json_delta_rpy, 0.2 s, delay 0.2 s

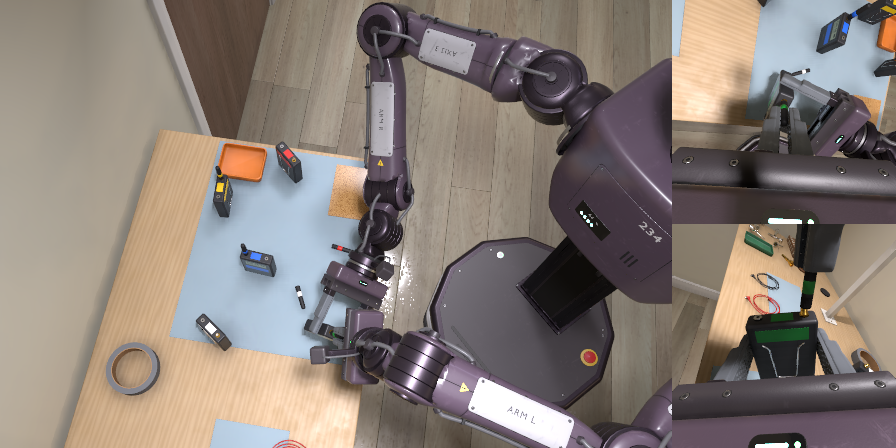R 543 -172 126, 85 44 -30, 53 -64 56, 64. L 544 -144 209, 8 -47 -88, -61 -72 33, 8. Camera 686 40 1302, -22 -30 -93, -81 58 0

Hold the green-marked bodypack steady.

{"right": {"grip": 0.50}, "left": {"position": {"x": -2.0, "y": 1.2, "z": -1.6}, "rotation": {"roll": -1.7, "pitch": -2.1, "yaw": 0.8}, "grip": 0.00}}
